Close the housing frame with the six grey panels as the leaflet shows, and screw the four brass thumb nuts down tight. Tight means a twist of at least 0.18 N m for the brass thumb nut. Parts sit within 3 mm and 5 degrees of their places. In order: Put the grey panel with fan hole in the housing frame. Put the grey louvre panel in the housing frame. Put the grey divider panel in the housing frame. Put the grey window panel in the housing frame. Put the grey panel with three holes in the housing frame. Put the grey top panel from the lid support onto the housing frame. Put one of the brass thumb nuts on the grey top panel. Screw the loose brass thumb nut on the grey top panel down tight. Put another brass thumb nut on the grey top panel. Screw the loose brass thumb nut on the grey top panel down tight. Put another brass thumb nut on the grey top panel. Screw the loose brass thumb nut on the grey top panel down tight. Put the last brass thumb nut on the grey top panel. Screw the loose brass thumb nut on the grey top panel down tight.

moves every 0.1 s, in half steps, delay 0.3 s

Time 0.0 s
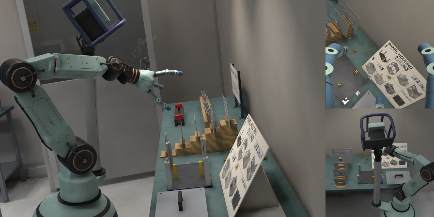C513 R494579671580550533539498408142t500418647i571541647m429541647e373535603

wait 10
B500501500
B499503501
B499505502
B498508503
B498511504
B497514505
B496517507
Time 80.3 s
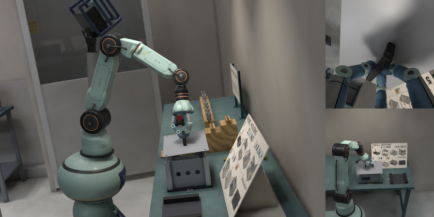C513 R504635698493591460600504491008t500483647i506507643m494507643e438534747

R502510499
R498510501
R498508501
R501508502
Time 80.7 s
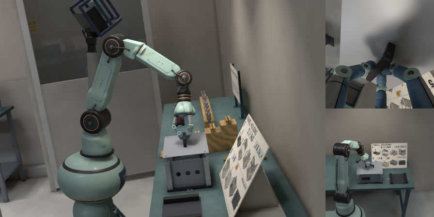C513 R504637697489591460599508490008t500483647i506507643m494507643e441535746

R501510502
R500510500
R498508501
R498508501
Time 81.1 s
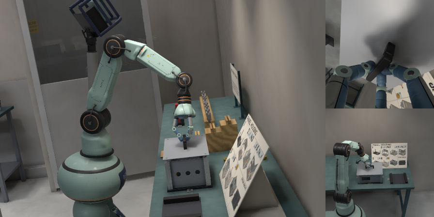C513 R504640697489591460599508490008t500483647i506507643m494507643e442536746

R500510500
R500508500
hold
hold
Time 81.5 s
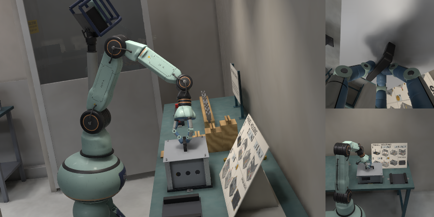C513 R504642697489591460599507490008t500483647i506507643m494507643e443536745

R500502500t500510495i494494495m505494496
Rt500502499i499499499m501499499
Rt500498500i502501500m499501500
Rt500496500i503502500m497502500
Rt500493500i509504501m492504501
Rt500492499i514505502m486505502
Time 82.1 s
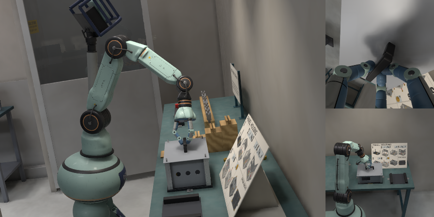C513 R504643697489591459599508490010t500481647i507508643m493508643e444536745

Rt500496500i512504503m488504503
hold
Rt500501500
Rm498500501
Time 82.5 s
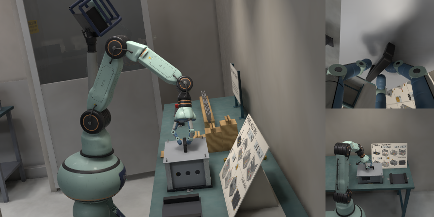C513 R504643697489591460599508490029t500474647i517512645m484512644e444536745

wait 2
R500482500i501500500
R503462501500496500500t500499500m499500500
R513448509507478500500
R525446517513456501500i502501500m499501500
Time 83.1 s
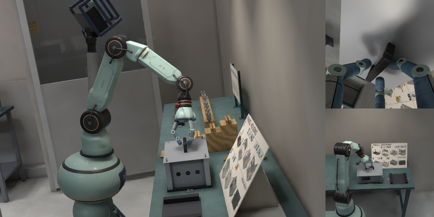C513 R504643697489591460599508490035t500474647i521513646m478513646e444536745

R539466525514430500500
R551490532514412500500t500499500m498501500
R555500534511402498500
R558504534506400494500t500498500i501500500
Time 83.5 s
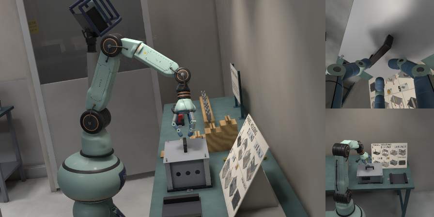C513 R507633699495593463599508508037t500473647i523513646m477513646e438534747

R558510534501400497500
R559518536495400503500
R561528537493400512500
R561534537491400520500
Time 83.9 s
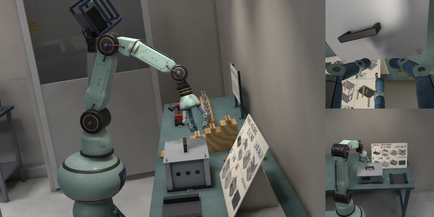C513 R521632708522595477563504578041t500472647i524514646m475514647e437533747

R560542535492404524500
R561552537492404529500
R558566534498408530500
R554578532501414528500
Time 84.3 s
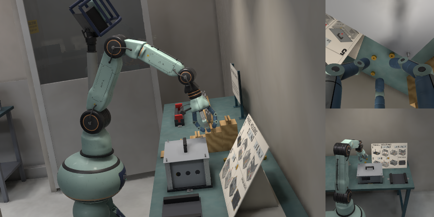C513 R533638715524596488502512599041t500471647i525514646m475514647e445537745

R542584525503432519500
R528586518503452512500
R515576509503472505500
R508560505501486502500
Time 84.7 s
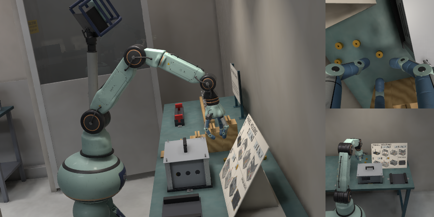C513 R546652723506600497435506576041t500471647i525514646m475514647e466552743

R504542502
R501528502
R500514500
hold
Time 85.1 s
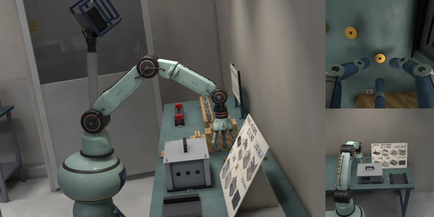C513 R550668725500600500418500557041t500471647i525514646m475514647e476563742

hold
hold
R498510501500498500500
R497522502502496499500t500501500i499500500m501499500
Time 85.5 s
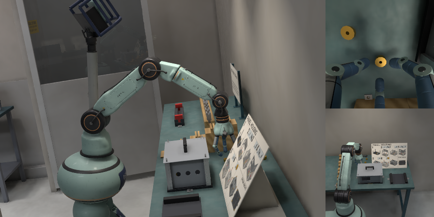C513 R550672726500600500418500557041t500471647i525514646m475514647e477565741

R497530502t500505498i495497498m506497498
R498530501t500501500i500500501m501500500
R500524500t500503499i496498499m504498499
R500516500t500499501i501501501m498501501
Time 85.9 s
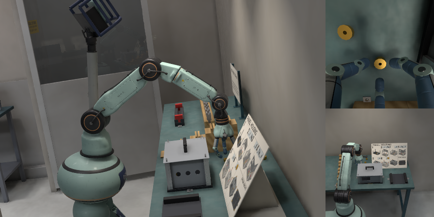C513 R550675726500600500417500556040t500472647i524514646m476514646e478566741

R500508500
hold
hold
Rt500505500i496497500m504498500
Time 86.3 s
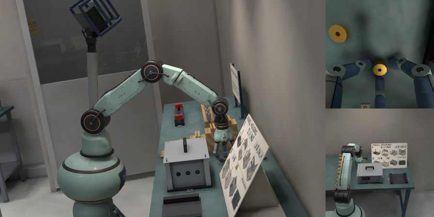C513 R550680726500600500417500556036t500474646i522513646m478513646e479568741

hold
Rt500505500i496497500m504497500
Rt500505500i496498500m504497500
Rt500505500i496498500m504497500
Rt500505500i495498500m504498500
